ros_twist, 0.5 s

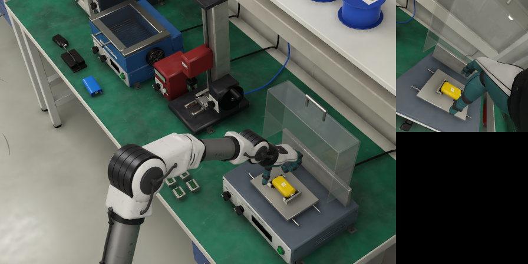R 442 -763 203, 0 0 -100, 0 -100 0, 93, tips 15 -7 124, 24 101 125, 7 101 125, -10 40 66. Camera -471 16 1701, 58 -33 -74, -56 -83 -7

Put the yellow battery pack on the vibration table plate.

twist: {linear: {x: -0.002, y: 0.154, z: 0.128}, angular: {x: 0.00, y: 0.00, z: 0.00}}
gripper: {position: 0.093}
thumb: {thumb_x: 0.000, thumb_y: 0.000, thumb_z: 0.000}
index: {index_x: 0.000, index_y: 0.000, index_z: 0.000}
middle: {middle_x: 0.000, middle_y: 0.000, middle_z: 0.000}
ring: {ring_x: 0.000, ring_y: 0.000, ring_z: 0.000}
